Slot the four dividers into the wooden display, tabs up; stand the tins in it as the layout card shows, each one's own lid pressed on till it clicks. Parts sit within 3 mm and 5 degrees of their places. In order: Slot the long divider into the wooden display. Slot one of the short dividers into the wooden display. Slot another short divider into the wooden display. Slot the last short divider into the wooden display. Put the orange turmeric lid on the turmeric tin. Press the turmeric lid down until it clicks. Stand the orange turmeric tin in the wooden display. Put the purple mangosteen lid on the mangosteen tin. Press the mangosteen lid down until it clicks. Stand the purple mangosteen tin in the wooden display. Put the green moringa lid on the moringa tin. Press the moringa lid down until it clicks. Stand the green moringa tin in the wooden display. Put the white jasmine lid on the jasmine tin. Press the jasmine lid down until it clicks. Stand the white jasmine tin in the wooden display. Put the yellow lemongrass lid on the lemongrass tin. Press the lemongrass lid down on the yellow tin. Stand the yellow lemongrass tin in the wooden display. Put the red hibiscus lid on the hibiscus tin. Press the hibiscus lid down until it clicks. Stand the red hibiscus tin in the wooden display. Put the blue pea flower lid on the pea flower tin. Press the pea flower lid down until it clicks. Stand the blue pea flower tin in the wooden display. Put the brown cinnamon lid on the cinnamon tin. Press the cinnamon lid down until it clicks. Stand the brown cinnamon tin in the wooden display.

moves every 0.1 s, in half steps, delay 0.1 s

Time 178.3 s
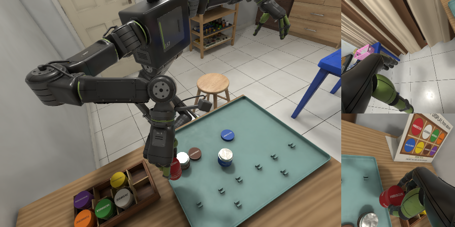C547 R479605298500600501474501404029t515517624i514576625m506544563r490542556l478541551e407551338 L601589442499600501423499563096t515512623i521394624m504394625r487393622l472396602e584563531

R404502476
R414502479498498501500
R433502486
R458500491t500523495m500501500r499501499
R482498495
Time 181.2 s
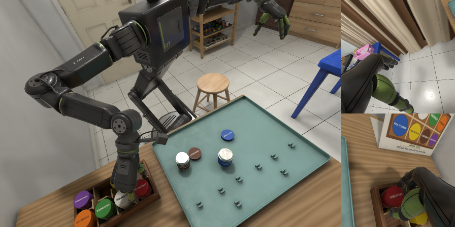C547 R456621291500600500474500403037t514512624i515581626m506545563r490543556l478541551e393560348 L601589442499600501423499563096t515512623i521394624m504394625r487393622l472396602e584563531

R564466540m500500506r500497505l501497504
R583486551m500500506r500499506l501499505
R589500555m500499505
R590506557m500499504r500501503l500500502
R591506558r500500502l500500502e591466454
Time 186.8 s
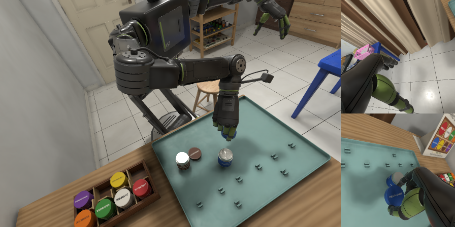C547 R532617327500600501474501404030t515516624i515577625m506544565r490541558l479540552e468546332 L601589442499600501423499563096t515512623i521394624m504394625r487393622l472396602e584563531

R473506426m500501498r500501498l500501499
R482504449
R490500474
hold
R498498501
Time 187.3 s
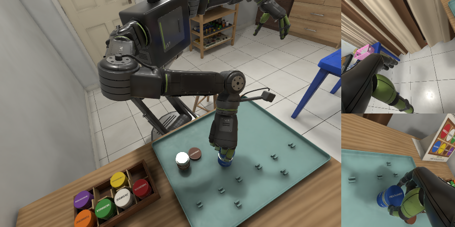C547 R528619315500600501474501404030t515516624i515577625m506545563r490542556l478541551e462547330 L601589442499600501423499563096t515512623i521394624m504394625r487393622l472396602e584563531

hold
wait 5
R498504501
R498510501
R495512498
R492510497
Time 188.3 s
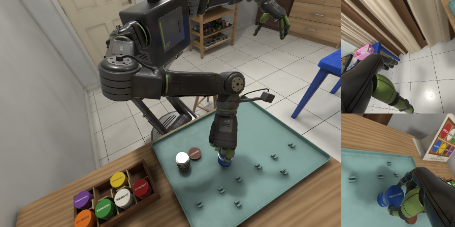C547 R528620315500600500474500404030t515516624i515577625m506545563r490542556l478541551e462548330 L601589442499600501423499563096t515512623i521394624m504394625r487393622l472396602e584563531

R493510499
R496510502
R499506503
hold
hold
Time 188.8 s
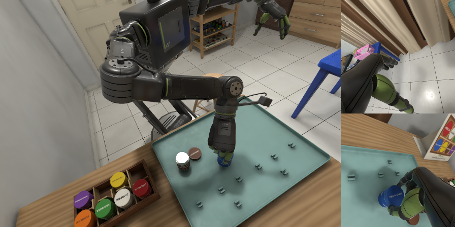C547 R527623315500600500474500404030t515516624i515577625m506545563r490542556l478541551e462549330 L601589442499600501423499563096t515512623i521394624m504394625r487393622l472396602e584563531

hold
Rt500506499i501494499
Rt500499500i500499500
Rt500498500i500502500
Rt500496500i500504500
Rt500496500i500505500
Rm500500501r500500501l500500501
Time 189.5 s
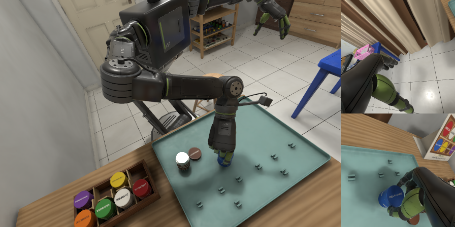C547 R527623315500600500474500404035t515512624i515580625m506545563r490542556l478541551e462549330 L601589442499600501423499563096t515512623i521394624m504394625r487393622l472396602e584563531

Rt500499500m500499505r500500503l500500503
Rm500500506r500499504l500499503
R498494501m500500506r500498507l501498505
R500488504m500500505r500499505l501499504
R502482508m500499504r500500504l500500503
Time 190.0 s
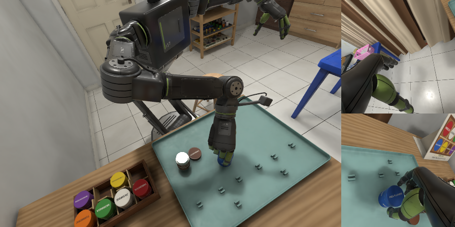C547 R528622315500600500474500404038t515510624i515583625m506544570r490540562l478539556e462549330 L601589442499600501423499563096t515512623i521394624m504394625r487393622l472396602e584563531

R503478510m500499503r500500502l500500502
R504480522r500500502
R509488542
R510498544l501500501
R508508530
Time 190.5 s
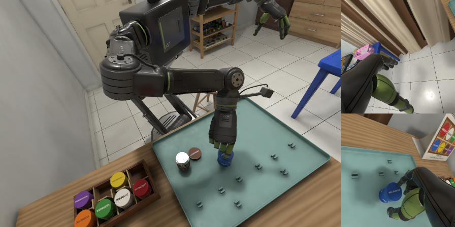C547 R529619320500600500474500404038t515510624i515583625m506543574r490540566l478539559e464547331 L601589442499600501423499563096t515512623i521394624m504394625r487393622l472396602e584563531

R502518513l500500501
R497524504
R496526502
hold
R496514500
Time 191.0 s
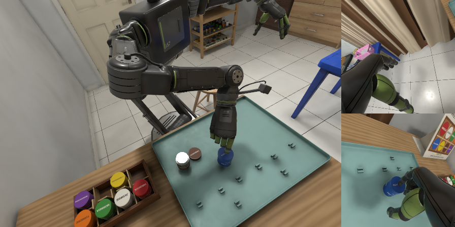C547 R531620324501600498473498404038t515510624i514584625m506543574r490540566l478539560e467548331 L601589443499600501423499563096t515512623i521394624m504394625r487393622l472396602e584563531

R495496498
R490486485i501498501
R484486459
R482494453
R486504467
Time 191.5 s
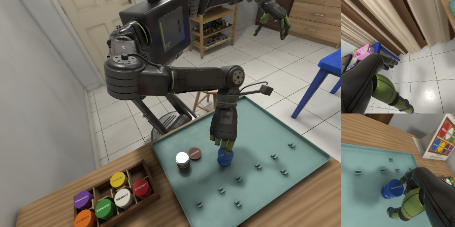C547 R529619319500600500473500404038t515510624i515582626m506543574r490540566l478539560e462548330 L601589442499600501423499563096t515512623i521394624m504394625r487393622l472396602e584563531

R495514485i500501500
R497522495
R498520501
R498510501
hold
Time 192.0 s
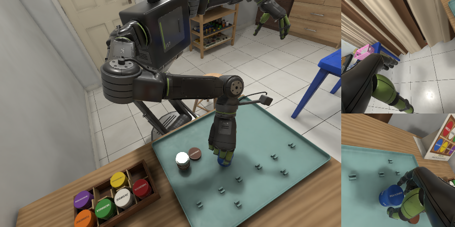C547 R528623316500600500474500404038t515511624i515583626m506543574r490540566l478539560e462550330 L601589442499600501423499563096t515512623i521394624m504394625r487393622l472396602e584563531

hold
hold
Rt500505500i500496500
hold
Ri500496500
Rt500504500i500495500
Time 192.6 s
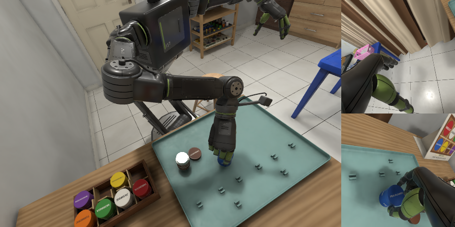C547 R528623315500600500474500404031t515515624i515578626m506543574r490540566l478539560e462550330 L601589442499600501423499563096t515512623i521394624m504394625r487393622l472396602e584563531

Ri500495500
Rt500502500i500497500
Rt501511498i501489498m500500498r500500498l500500498
Rt502519496i502482496m500500497r500500497l501500497
R498486501t502521496i502479496m500500497
R498468501t501523495i502478495m500500497r500500497l501501497
R498444501t501522496m500500497r500500497
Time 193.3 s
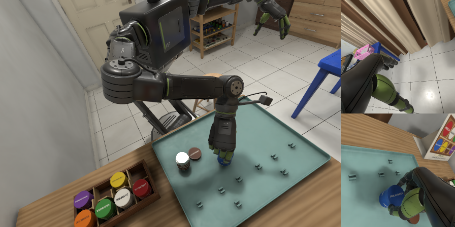C547 R528621315500600500474500404028t515517624i515577625m506543570r490540563l479540556e462548330 L601589442499600501423499563096t515512623i521394624m504394625r487393622l472396602e584563531

R498424501m500500497l500500498
R484420499m500500497r500500497l500500498e479462502
R455430495e455464499
R427452491m500500497r500501497l500501498
R406480490
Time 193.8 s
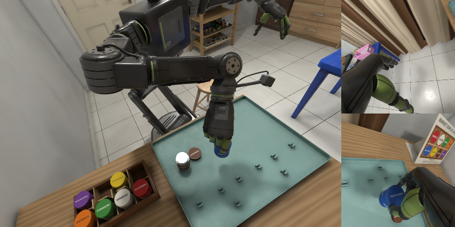C547 R519603314500600500474500404028t515517624i515577625m506543566r491541559l479540553e451540330 L601589442499600501423499563096t515512623i521394624m504394625r487393622l472396602e584563531

R398498487
R396502488500500500500m500501498r499501498l500501498
R396502488
R396502488
R396502488
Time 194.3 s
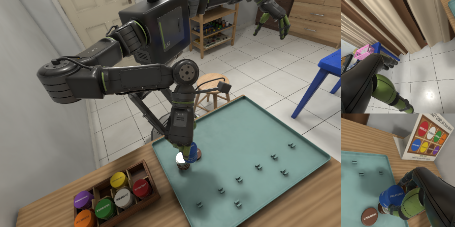C547 R492604311501600500474500404029t515517624i515577625m506544563r490542556l478542551e422546332 L601589442499600501423499563096t515512623i521394624m504394625r487393622l472396602e584563531

R397502490
R395502491
R397500490
R399500489498500501500
R399502489e422558573
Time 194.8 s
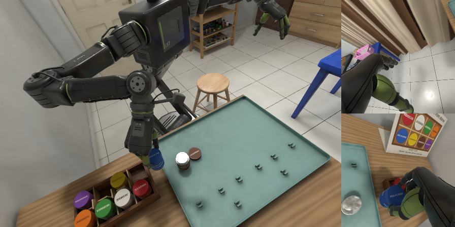C547 R464605307500600500474500404029t515517624i515577625m506544563r490542556l478542551e395558347 L601589442499600501423499563096t515512623i521394624m504394625r487393622l472396602e584563531

R411502490e434552570
R433500495
R456498497
R481498498
hold
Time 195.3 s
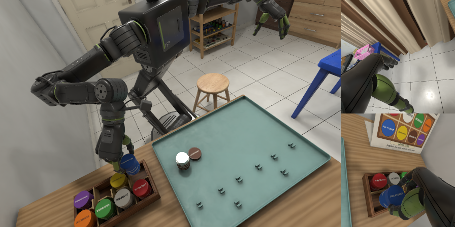C547 R448605305500600500474500403029t515517624i515577625m506544563r490542556l478542551e384567359 L601589442499600501423499563096t515512623i521394624m504394625r487393622l472396602e584563531

hold
hold
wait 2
R503498501
Rt500522495m500501500r500501500
hold
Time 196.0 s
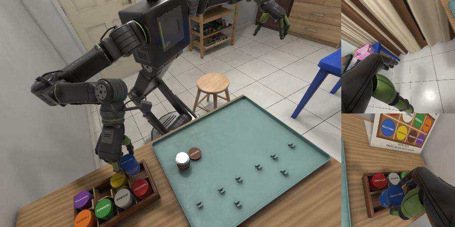C547 R449606305500600500474500404029t515517624i515577625m506545563r490542556l478542551e384567359 L601589442500600501423499563096t515512623i521394624m504394625r487393622l472396602e584563531

hold
R501496502
R501504502t501519497i503481497
R501524502t501515498i502484498
R500544500t501513498i502486498
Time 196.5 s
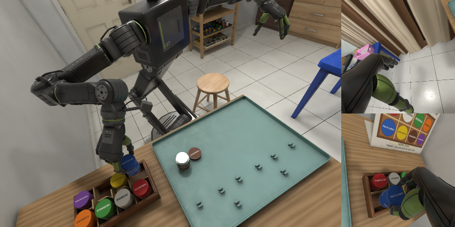C547 R449607305500600500474500404029t513517624i515577625m506545563r490543556l478542551e384567359 L601589442499600501423499563096t515512623i521394624m504394625r487393622l472396602e584563531

R500556500t501511498i501488498
R500556500t501510499i501489499e498502501
R500544500i500490499e498504501
R501530502t501509499i500491499
R501522502
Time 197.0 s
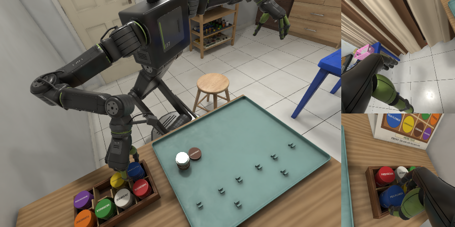C547 R449621305500600500474500404030t514516624i515577626m506545563r490543556l478542551e384566359 L601589442500600501423499563096t515512623i521394624m504394625r487393622l472396602e584563531

R499520503
Rt501508499i501492499
Rl500500501
Rr500500501
Rm500499501
Rt501505499i501495499
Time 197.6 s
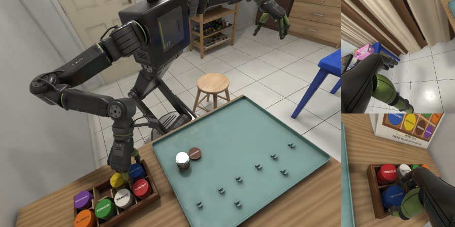C547 R449623305500600500474500404030t514516624i515577626m506545564r490543557l478542552e384566358 L601589442499600501423499563096t515512623i521394624m504394625r487393622l472396602e584563531

Rt500501500i500499500m500501500r500500499
R500498500t500499500i500502500m500501499
Rt500497500i500504500
R502488499t500496500i500504500
R503460501
R508440503500502500500t500499500
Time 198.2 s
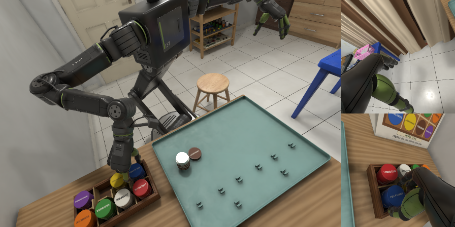C547 R449622305500600500474500403036t514512624i515581626m506545563r490542556l478542552e384566359 L601589442499600501423499563096t515512623i521394624m504394625r487393622l472396602e584563531

R520448508500514500500t501500500m500499505r500499504l500500501
R532470511500524500500m500498507l501498505
R540490514500532500500m500498507r500500505l500499503
R545502516501538502500m500500506r500499505l501498505
R548504517501540502500m500500504r500500503l501499504
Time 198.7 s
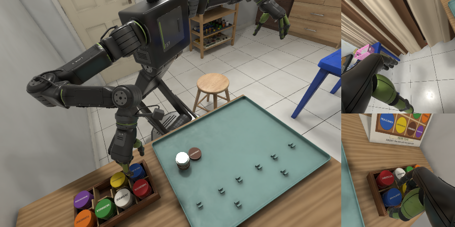C547 R456613307500600500456500410036t514512624i515582626m506543570r490542561l478540555e394559347 L601589442500600501423499563096t515512623i521394624m504394625r487393622l472396602e584563531

R546504518500538500500m500500503r500500502l501499503
R546504518500538500500r500500502l500500502
R546504518500538500500
R548504517500538500500
R548504517502540499500r500499501e584472468
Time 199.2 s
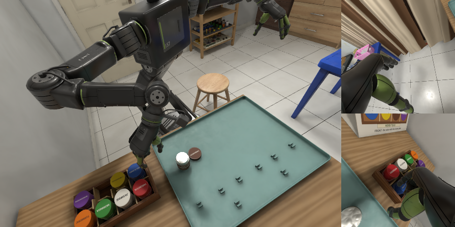C547 R469614312500600499427500431036t515512624i515582626m506543574r490541565l478539560e415551334 L601589442500600501423499563096t515512623i521394624m504394625r487393622l472396602e584563531

R549504518502540499500
R546504518500538500500
R546504518500538500500
R546504518500538500500
R546504518500538500500
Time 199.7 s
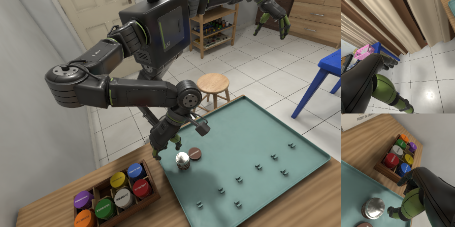C547 R482616316500600500407500462036t515512624i515582626m506543574r490540566l478539560e436547329 L601589442499600501423499563096t515512623i521394624m504394625r487393622l472396602e584563531

R546504518500538500500
R546504518500538500500e564494498
R545504518500538500500e561486502
R545502516500536500500e557492503
R544504517502534499500
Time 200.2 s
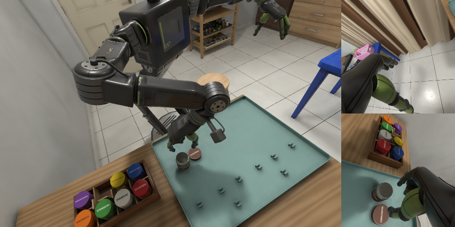C547 R495618321500600499400500497036t515512624i515582626m506543574r490540566l478539560e453546329 L601589442499600501423499563096t515512623i521394624m504394625r487393622l472396602e584563531

R534504515502530499500
R522502509500520500500
R511500504499510498500
hold
hold
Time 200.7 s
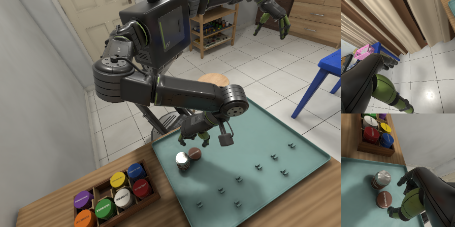C547 R502619324500600500401500516036t515512624i515582626m506543574r490540566l478539560e458547329 L601589442499600501423499563096t515512623i521394624m504394625r487393622l472396602e584563531

hold
hold
hold
R496498500
hold
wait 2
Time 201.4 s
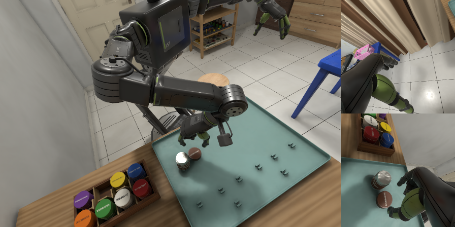C547 R502619323500600500401500516036t515512624i515582626m506543574r490540566l478539560e458547329 L601589442499600501423499563096t515512623i521394624m504394625r487393622l472396602e584563531

R498522501t501498501i500502500
R498548501
R500562500t500499500
R500558500500500500500
R498546501
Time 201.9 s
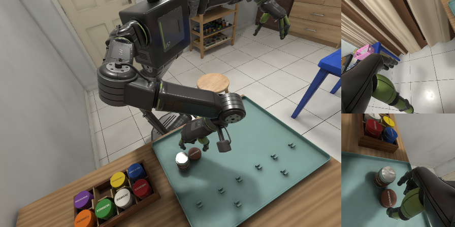C547 R502627323500600500401500516039t515510625i515584626m506543574r490540566l478539560e460551329 L601589442499600501423499563096t515512623i521394624m504394625r487393622l472396602e584563531

R498530501
R498514501
hold
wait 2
R498498501t500505500i500496500
hold
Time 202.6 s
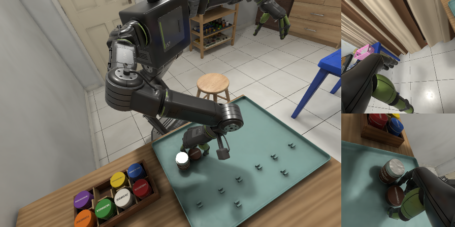C547 R502635323500600500401500516037t515511624i515583626m506543574r490540566l478539560e462555330 L601589442499600501423499563096t515512623i521394624m504394625r487393622l472396602e584563531

Rt500505500i500496500
Rt500504500i500495500
Ri500495500
Rt501500500i500499500
Rt501505499i500496499m500500499r500500499l500500499
Rt501510499i501491499m500500497r500500497l501500497
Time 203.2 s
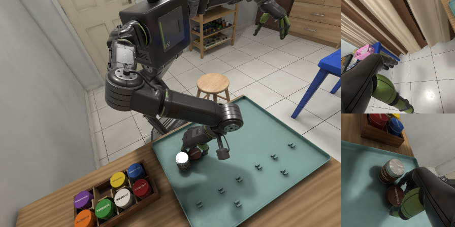C547 R502635323500600500401500516031t515515624i515578626m506543574r490540566l478539560e462555330 L601589442499600501423499563096t515512623i521394624m504394625r487393622l472396602e584563531

Rt500511499i501489499
Rm500500497r500500497l501501497
R498484501t500512498i501488498m500500497r500500497l501500498
R498460501i501488498m500500497r500500497l500500498
R500432500m500500497r500500497l500500498
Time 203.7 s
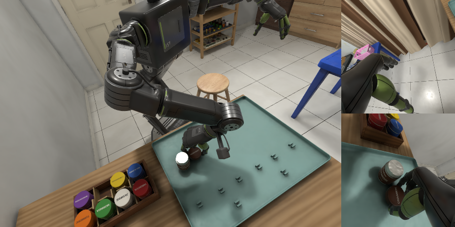C547 R502633323500600500401500516029t515517624i515577625m506543569r490540561l479540556e461555330 L601589442499600501423499563096t515512623i521394624m504394625r487393622l472396602e584563531

R498414501e485454501
R481424489500502500500m500500497r500501497l500501498
R455460466500506500500
R441494457501510502500m500500497l500501498
R448506461501508502500m500501498r499501499
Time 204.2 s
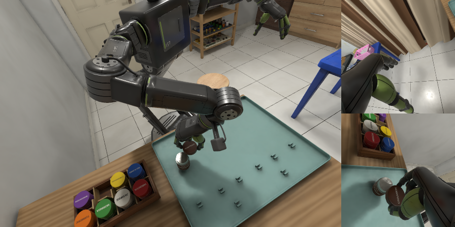C547 R496617319501600500402501519029t515517624i515577625m506543565r490541558l479541553e454546329 L601589442499600501423499563096t515512623i521394624m504394625r487393622l472396602e584563531

R466506476500504500500
R485502492
Rm500501499r500501499l500501499
hold
hold
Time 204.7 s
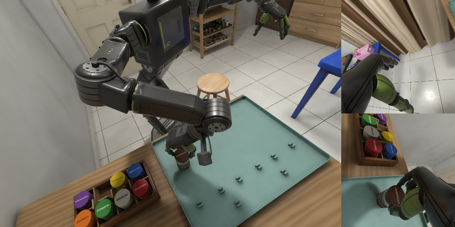C547 R491618314500600500402500522030t515517624i515577625m506545563r490542556l478542551e448547328 L601589442499600501423499563096t515512623i521394624m504394625r487393622l472396602e584563531

hold
R499504498
R500512496
R497514499
R495510504
R497510504
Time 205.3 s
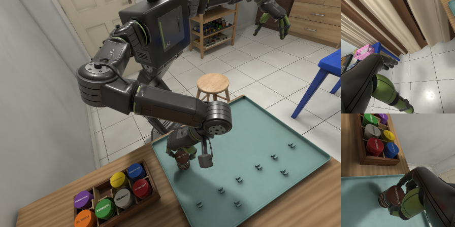C547 R491621314500600500402500522030t515517624i515577625m506545563r490542556l478542551e449549328 L601589442499600501423499563096t515512623i521394624m504394625r487393622l472396602e584563531

R499510503
hold
R498500501
hold
hold
Rt500506499i500494499
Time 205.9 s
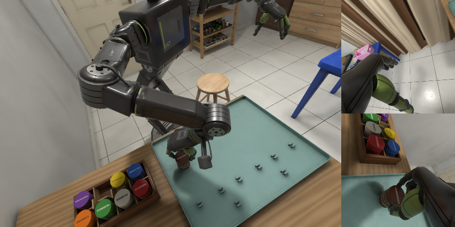C547 R490623314500600500402500522030t515516624i515577625m506545563r490542556l478542551e449549328 L601589442499600501423499563096t515512623i521394624m504394625r487393622l472396602e584563531

Rt501500500i500499500
Rt500498500i500502500
Rt500496500i500504500
Rt500495500i500505500m500499503r500499502l500499501
Rm500499506r500497503l501497503
Rt500498500r500499506l500499504
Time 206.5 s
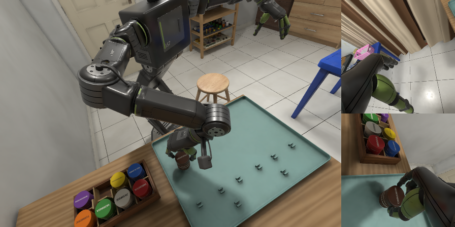C547 R490623314500600500402500522037t515511624i515582625m506544564r490541557l478541551e449549328 L601589442499600501423499563096t515512623i521394624m504394625r487393622l472396602e584563531

Rm500500506r500500504l500499503
R501494502m500500506r500500503l500501504
R501488502r500500502l501499504
R501480502r500500502l501499504
R500472500r500500502
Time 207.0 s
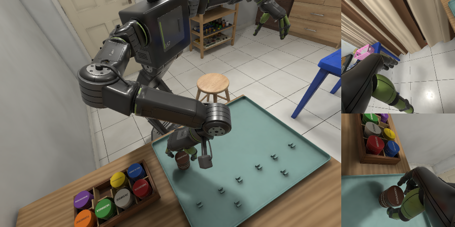C547 R491622314500600500402500522039t515510624i515583625m506544573r490540563l478540557e449549328 L601589442499600501423499563096t515512623i521394624m504394625r487393622l472396602e584563531

R501474502500494500500r500500502
R500486504500484500500r500500502
R501496506500474500500
R501498506500466500500
R502498508499462498500
